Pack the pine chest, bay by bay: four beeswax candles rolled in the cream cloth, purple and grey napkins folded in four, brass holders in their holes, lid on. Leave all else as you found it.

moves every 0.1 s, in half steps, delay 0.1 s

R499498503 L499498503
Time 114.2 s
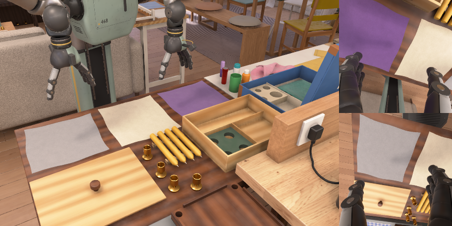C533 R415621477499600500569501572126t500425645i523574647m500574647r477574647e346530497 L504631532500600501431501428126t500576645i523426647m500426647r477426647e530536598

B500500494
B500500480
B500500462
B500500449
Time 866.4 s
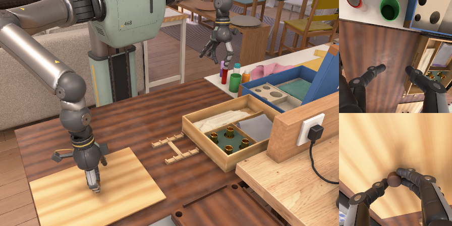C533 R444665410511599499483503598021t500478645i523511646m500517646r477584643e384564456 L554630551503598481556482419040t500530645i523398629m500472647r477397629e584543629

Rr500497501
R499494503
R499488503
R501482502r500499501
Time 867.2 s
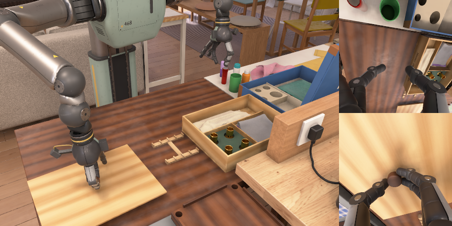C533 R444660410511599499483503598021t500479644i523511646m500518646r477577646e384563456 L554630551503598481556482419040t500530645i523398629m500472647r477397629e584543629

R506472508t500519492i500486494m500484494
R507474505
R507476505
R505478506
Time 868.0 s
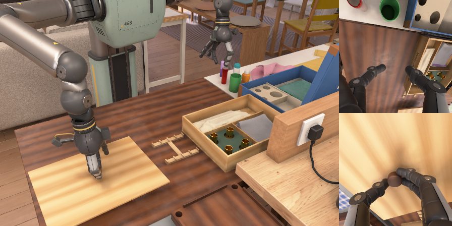C533 R446652412511599499483503598021t500479644i523511646m500518646r477578645e383560456 L554630551503598481556482419040t500530645i523398629m500472647r477397629e584543629

hold
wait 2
R502494504
R503492505
R508488507e506492499
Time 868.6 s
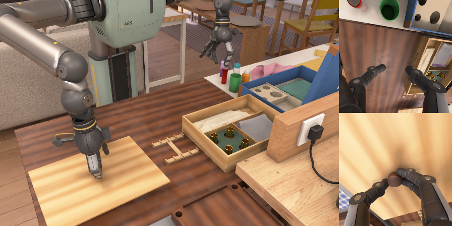C533 R446652412511599499483503598021t500479644i523511646m500518646r477578645e383560456 L554630551503598481556482419040t500530645i523398629m500472647r477397629e584543629

R513482509500502500500e513488498
R521474514m500483493e516488496
R530466519503504501500e524484494
R540460525504504503500e530480494
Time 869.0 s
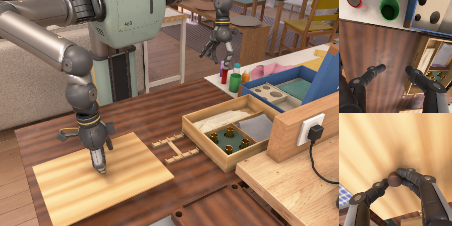C533 R450648414511599499484503599021t500479644i523511646m500518646r477578645e385558456 L554630551503598481556482419040t500530645i523398629m500472647r477397629e584543629

R546456528504504503500e535480494
R552464532e535482494
R558476535502502499500e541484493
R562488538
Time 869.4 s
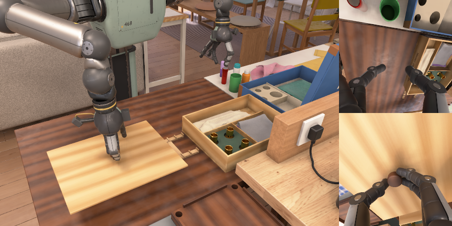C533 R461641420510600501487500599021t500479644i523511646m500518646r477578645e391554455 L554630551503598481556482419040t500530645i523398629m500472647r477397629e584543629

R563494540
R563498540
R566496541
R566496541
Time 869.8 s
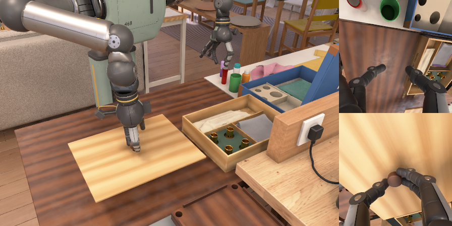C533 R475640428510600501487500599021t500479644i523511646m500518646r477578645e400552454 L554630551503598481556482419040t500530645i523398629m500472647r477397629e584543629

R563496540
R562496538
R562496538e559492501
R563496540e563490504
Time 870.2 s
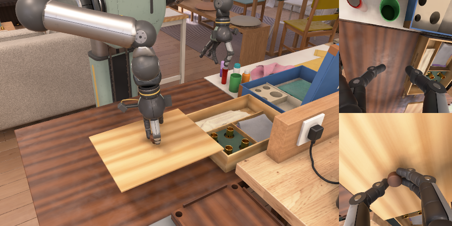C533 R489640436510600501487500599021t500479644i523511646m500518646r477578645e412552453 L554630551503598481556482419040t500530645i523398629m500472647r477397629e584543629

R563496540
R563496540
R562496538
R563496540
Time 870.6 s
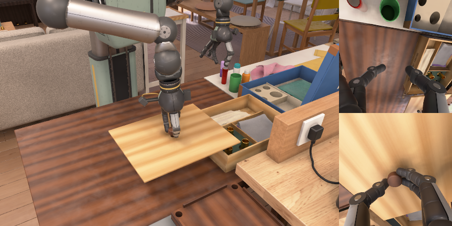C533 R504640444510600501487500599021t500479644i523511646m500518646r477578645e424550454 L554630551503598481556482419040t500530645i523398629m500472647r477397629e584543629

R562498538
R562496538
R563496540
R562496538
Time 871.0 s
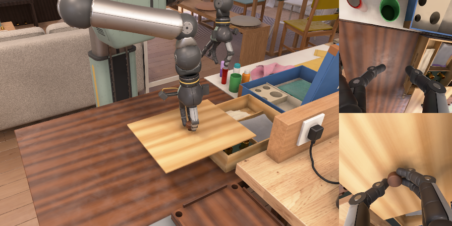C533 R518640453510600501487500599021t500479644i523511646m500518646r477578645e438551457 L554630551503598481556482419040t500530645i523398629m500472647r477397629e584543629

R561496536e568498528
R562496538e568496533
R562496538
R562496538
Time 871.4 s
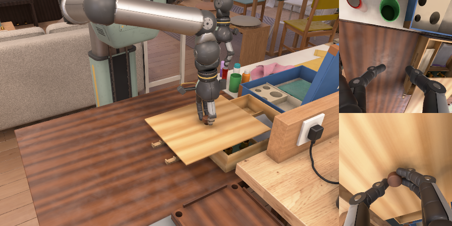C533 R532640461510600501487500599021t500479644i523511646m500518646r477578645e452551463 L554630551503598481556482419040t500530645i523398629m500472647r477397629e584543629

R562496538
R562498538
R561498536
R558496535
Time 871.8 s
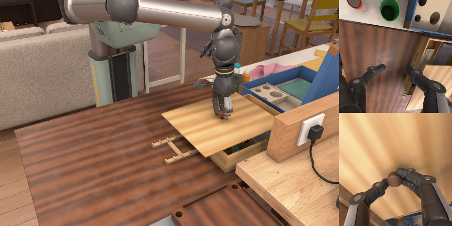C533 R547640469509600502487500599021t500479644i523511646m500518646r477578645e466552471 L554630551503598480556482419040t500530645i523398629m500472647r477397629e584543629

R556496535
R547496530
R537496524
R528498520
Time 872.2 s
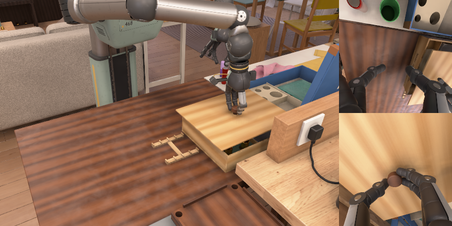C533 R559640476510600502487500599021t500479644i523511646m500518646r477578645e478554483 L554630551503598480556482419040t500530645i523398629m500472647r477397629e584543629

R521498514
R514500511
R512504510
R505508506
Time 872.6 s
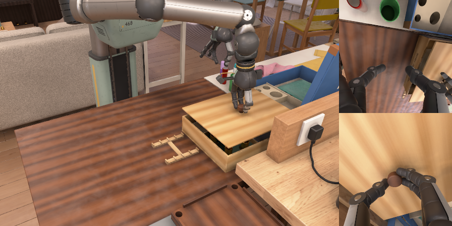C533 R564641479510600502487500599021t500479644i523511646m500518646r477578645e484556490 L554630551503598480556482419040t500530645i523398629m500472647r477397629e584543629

R499510503t500518493i500487494m500482492
R496510502
R496508502
R496504502
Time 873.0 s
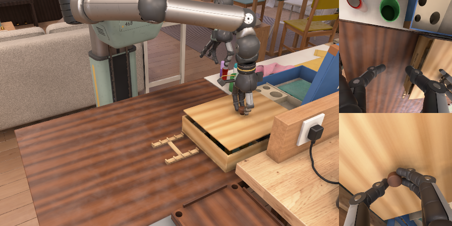C533 R565644479510600501487500599020t500479644i523511646m500517646r477578645e485558492 L554630551503598480556482419040t500530645i523398629m500472647r477397629e584543629

R496502502
R496500500
hold
hold
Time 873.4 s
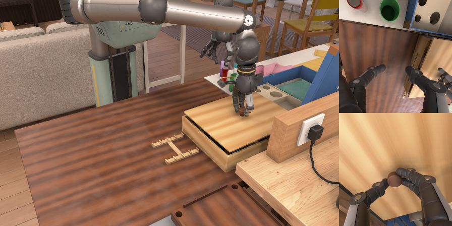C533 R565645480510600501487500599020t500479644i523511646m500517646r477578645e486559492 L554630551503598480556482419040t500530645i523398629m500472647r477397629e584543629

hold
R495496503
hold
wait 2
R494500501
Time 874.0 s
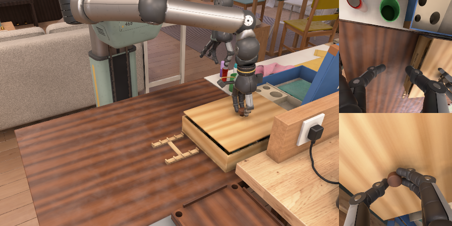C533 R565645480510600501487500599020t500479644i523511646m500517646r477578645e486559492 L554630551503598480556482419040t500530645i523398629m500472647r477397629e584543629

hold
R493502499501500502500
R493502499
R494502501
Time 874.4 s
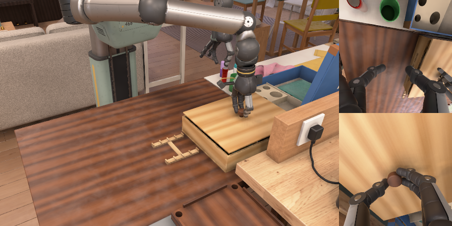C533 R565646479509600502487499599020t500479644i523511646m500517646r477578645e486560492 L554630551503598480556482419040t500530645i523398629m500472647r477397629e584543629

R494502501498500501500
hold
hold
hold
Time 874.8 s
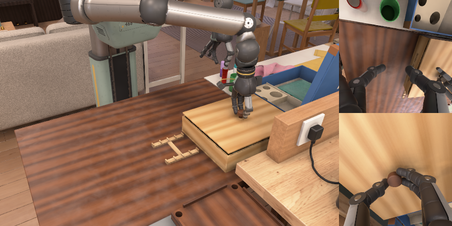C533 R565647479508600501487500599020t500479644i523511646m500517646r477578645e486560492 L554630551503598480556482419040t500530645i523398629m500472647r477397629e584543629

hold
R494496501
R491496500
R491496500
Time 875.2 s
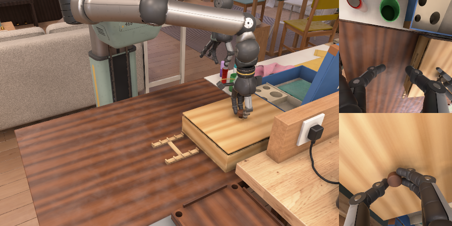C533 R564647479508600501487500599020t500479644i523511646m500517646r477578645e486560492 L554630551503598480556482419040t500530645i523398629m500472647r477397629e584543629

hold
hold
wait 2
R496498502
hold
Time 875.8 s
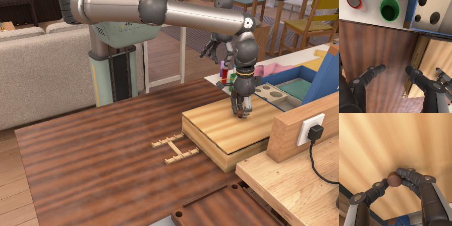C533 R564647479508600501487500599020t500479644i523511646m500517646r477578645e486560491 L554630551503598480556482419040t500530645i523398629m500472647r477397629e584543629

R496500502501498497500
hold
R496500500500500500500
R496500500
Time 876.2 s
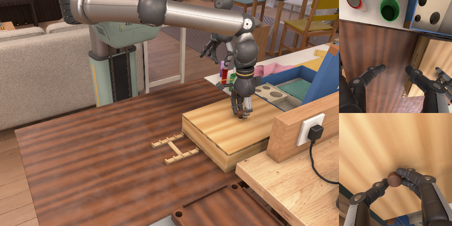C533 R564647479509600502486500599020t500479644i523511646m500517646r477578645e485560491 L554630551503598480556482419040t500530645i523398629m500472647r477397629e584543629

hold
R496500502
hold
R494500501
